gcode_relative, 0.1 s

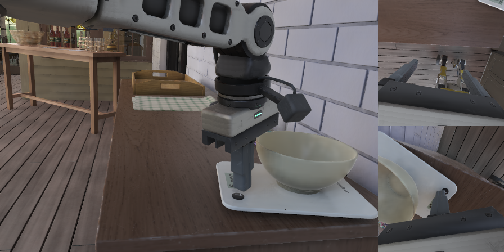R 605 -25 42, 12 12 -98, -70 -70 -18, 0. L 344 210 253, 0 0 -100, 0 -100 0, 110. Camera 513 -442 232, 2 96 -26, 100 -1 6

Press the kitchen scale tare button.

T1 G91 G1 X0.1 Y0.0 Z-3.3
